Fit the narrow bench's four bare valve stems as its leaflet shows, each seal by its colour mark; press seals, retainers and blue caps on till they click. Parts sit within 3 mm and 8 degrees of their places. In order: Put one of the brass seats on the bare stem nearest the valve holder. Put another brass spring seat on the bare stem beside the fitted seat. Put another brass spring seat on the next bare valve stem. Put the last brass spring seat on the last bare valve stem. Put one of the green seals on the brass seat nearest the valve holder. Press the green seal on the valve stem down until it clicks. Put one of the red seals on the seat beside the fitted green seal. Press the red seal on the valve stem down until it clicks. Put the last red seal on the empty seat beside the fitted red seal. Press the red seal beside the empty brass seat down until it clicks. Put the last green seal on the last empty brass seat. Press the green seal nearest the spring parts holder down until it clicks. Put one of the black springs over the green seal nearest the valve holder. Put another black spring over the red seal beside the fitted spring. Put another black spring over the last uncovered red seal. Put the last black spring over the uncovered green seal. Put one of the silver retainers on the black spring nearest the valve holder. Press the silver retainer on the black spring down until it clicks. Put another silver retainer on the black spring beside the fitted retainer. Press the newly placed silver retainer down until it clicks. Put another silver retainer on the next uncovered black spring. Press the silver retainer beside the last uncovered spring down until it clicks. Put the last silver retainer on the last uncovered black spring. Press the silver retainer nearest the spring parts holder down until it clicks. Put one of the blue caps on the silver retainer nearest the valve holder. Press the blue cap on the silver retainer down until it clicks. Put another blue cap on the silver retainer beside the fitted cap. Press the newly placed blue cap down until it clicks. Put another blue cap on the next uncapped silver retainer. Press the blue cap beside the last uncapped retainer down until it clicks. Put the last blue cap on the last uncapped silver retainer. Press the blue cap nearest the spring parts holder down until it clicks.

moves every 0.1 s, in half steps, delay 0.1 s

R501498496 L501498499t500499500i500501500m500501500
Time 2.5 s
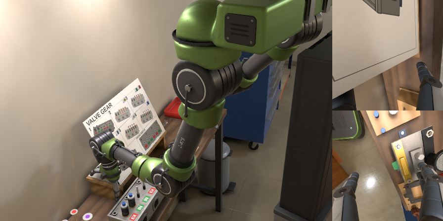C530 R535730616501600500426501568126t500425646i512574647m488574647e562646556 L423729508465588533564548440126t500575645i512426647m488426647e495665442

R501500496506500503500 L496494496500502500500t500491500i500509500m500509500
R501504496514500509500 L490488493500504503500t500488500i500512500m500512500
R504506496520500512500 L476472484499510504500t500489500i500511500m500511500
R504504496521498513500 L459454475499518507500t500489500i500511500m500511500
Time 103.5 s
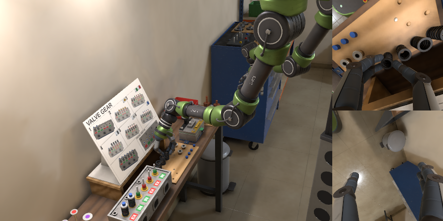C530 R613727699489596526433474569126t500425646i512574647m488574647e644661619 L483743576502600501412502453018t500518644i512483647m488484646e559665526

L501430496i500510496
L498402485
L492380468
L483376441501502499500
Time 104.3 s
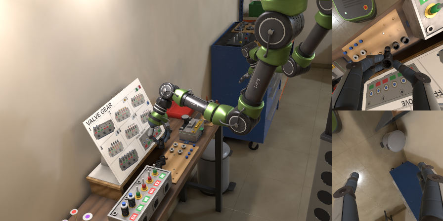C530 R613727699489596526433474569126t500425646i512574647m488574647e644661619 L479716562502600501411502455018t500518645i512483646m488484646e562668519

L453460353
L453468350500506500500
L453472350500506500500
L454480349
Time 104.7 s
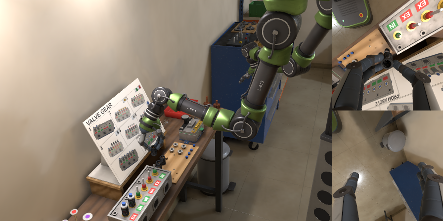C530 R613726699489596526433474569126t500425646i512574647m488574647e644661619 L471710539503600501410503457018t500518645i512483646m488484646e564669512

L453484350499506501500
L451490349
L451494349499506501500
L455498357
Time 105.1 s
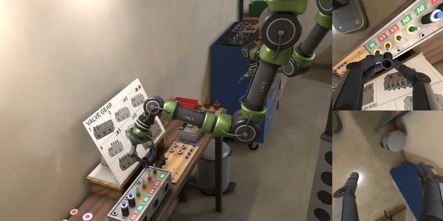C530 R613726699489596526433473569126t500425646i512574647m488574647e644661619 L463707516502600501408503460018t500518645i512483646m488484646e562669507

L459498373499504501500
L469502401
L482510431499502501500
L490512461
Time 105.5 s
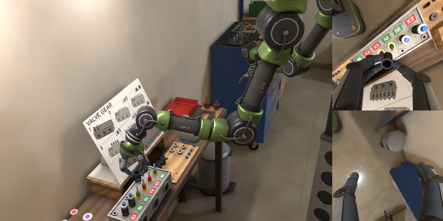C530 R613726699489596526433473569126t500425646i512574647m488574647e644661619 L457708498502600501408503462018t500518645i512483646m488484646e558668503

hold
hold
hold
hold
hold
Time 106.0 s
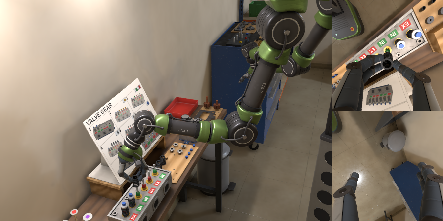C530 R613726699489596526433474569126t500425646i512574647m488574647e644661619 L456709494502600500407502462018t500518645i512483646m488484646e557668502

hold
L504498498
hold
hold
L503498500
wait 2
L501506499500500497500
L500514500501500496500
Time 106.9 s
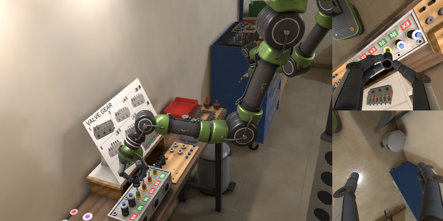C530 R613726699489596526433474569126t500425646i512574647m488574647e644661619 L456709494502600500407502462018t500518645i512483646m488484646e557668502

L500530500
L501546499
L503560500
L504564498
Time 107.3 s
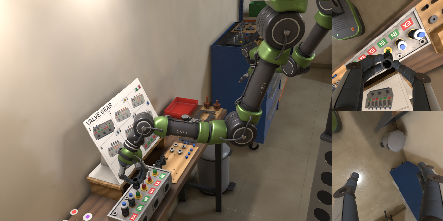C530 R613726699489596526433474569126t500425646i512574647m488574647e644661619 L456713494504600501408504462018t500518645i512483646m488484646e556668502

L503556500
L503542500
L501526499
hold
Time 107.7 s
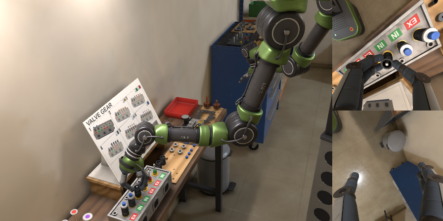C530 R613726699489596526433473569126t500425646i512574647m488574647e644661619 L456722494504600501408504462018t500518645i512483646m488484646e557668502

hold
Lm500510496
L503498500
hold
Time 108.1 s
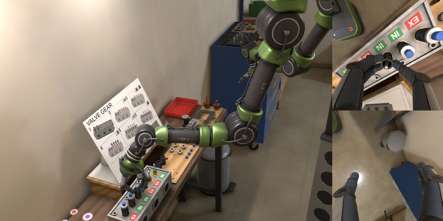C530 R613726699489596526433474569126t500425646i512574647m488574647e644661619 L456724494504600501408504462018t500518645i512483646m488484646e557668502

hold
Lt500492498i500507498m500507498
Lt500497499i500503499m500502499
Lt500501500i500499500m500499500
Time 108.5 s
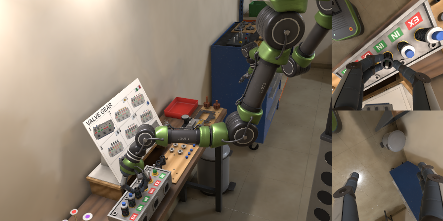C530 R613726699489596526433474569126t500425646i512574647m488574647e644661619 L456724494504600501408504462018t500519645i512483646m488484646e557668502

Lt500502500i500498500m500498500
Lt500502500i500498500m500498500
hold
L501496499i500499500
L501488499t500499500i500498500m500499500
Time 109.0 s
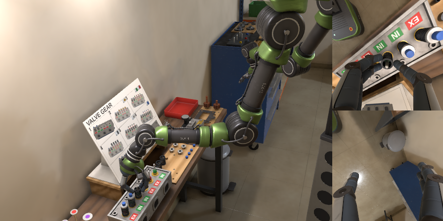C530 R613726699489596526433474569126t500425646i512574647m488574647e644661619 L456724494504600501408504462023t500521645i512481647m488481646e557668502

L501474501t500501500m500498500
L506452514
L513436531
L524440566500496500500m500499500
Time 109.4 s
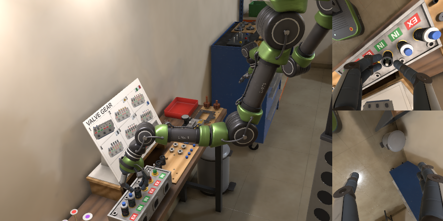C530 R613726699489596526433474569126t500425646i512574647m488574647e644661619 L456721495504600501408504462025t500522645i512479647m488480646e557668502

L534456596500494500500
L542476623500492500500
L547490635500492500500
L548502640500492500500
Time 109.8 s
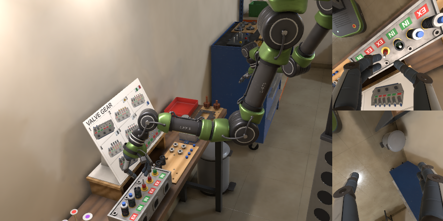C530 R613726699489596526433474569126t500425646i512574647m488574647e644661619 L460714507504600501408504460026t500522645i512479647m488479646e560669505

L547510641501492501500
L547524638501492501500
L546538635
L545550631500494500500
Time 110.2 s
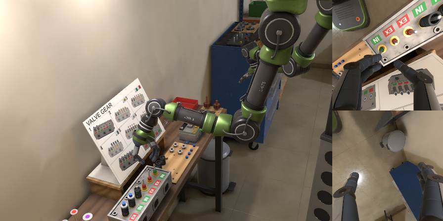C530 R613726699489596526433474569126t500425646i512574647m488574647e644661619 L467715529503600501410503456026t500522645i512479647m488479646e563669509

L543560627500494500500
L540568624501492501500
L539570620501492501500
L535566606
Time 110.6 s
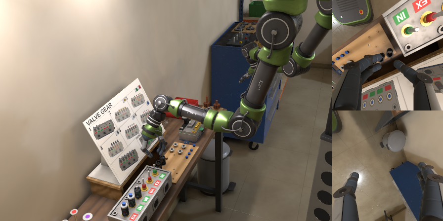C530 R613726699489596526433474569126t500425646i512574647m488574647e644661619 L474724550503600500412503453026t500522645i512479647m488479646e563669514

L530560588501496501500
L522550559
L514542532
L506526514
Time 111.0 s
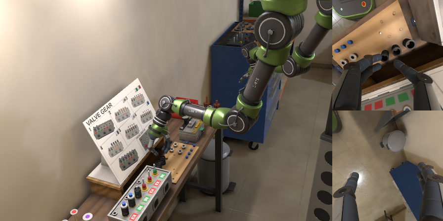C530 R613727699489596526433474569126t500425646i512574647m488574647e644661619 L479733565502600501413502450026t500522645i512479647m488479646e561667520

L502514504
hold
hold
hold
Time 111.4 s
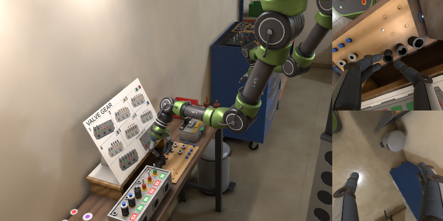C530 R613726699489596526433474569126t500425646i512574647m488574647e644661619 L479737567502600501413502450026t500522645i512479647m488479646e560667521

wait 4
L500498497
hold
hold
L500504497
L501512496
L501522496
